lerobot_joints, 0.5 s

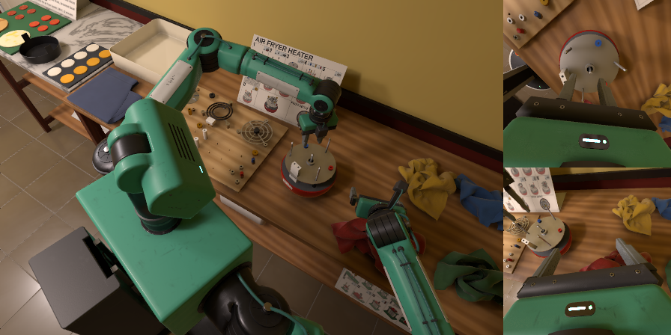R joints 69 69 -69 132 55 -50 39, 567 -218 1101, 69 43 -59, 53 -85 0, 110. L joints 105 21 -103 91 100 -84 130, 610 52 1075, 4 6 -100, 89 -46 1, 42. Torso joints 676. Base. Camera -10 -323 1887, 40 43 -81, 74 -67 1
{"right_j1.pos": 69.4, "right_j2.pos": 68.9, "right_j3.pos": -68.7, "right_j4.pos": 131.6, "right_j5.pos": 54.6, "right_j6.pos": -50.4, "right_j7.pos": 39.1, "right_grip.pos": 100, "left_j1.pos": 104.7, "left_j2.pos": 21.0, "left_j3.pos": -102.9, "left_j4.pos": 91.1, "left_j5.pos": 100.1, "left_j6.pos": -84.5, "left_j7.pos": 130.4, "left_grip.pos": 39, "t1.pos": 676.2, "forward.pos": 0.0, "left.pos": 0.0, "turn_left.pos": 0.0}

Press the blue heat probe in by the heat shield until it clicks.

{"right_j1.pos": 69.9, "right_j2.pos": 59.0, "right_j3.pos": -68.8, "right_j4.pos": 132.0, "right_j5.pos": 48.0, "right_j6.pos": -58.6, "right_j7.pos": 46.3, "right_grip.pos": 47, "left_j1.pos": 110.9, "left_j2.pos": 36.4, "left_j3.pos": -100.8, "left_j4.pos": 105.2, "left_j5.pos": 104.1, "left_j6.pos": -88.9, "left_j7.pos": 127.2, "left_grip.pos": 28, "t1.pos": 675.3, "forward.pos": 0.1, "left.pos": 0.2, "turn_left.pos": 0.0}
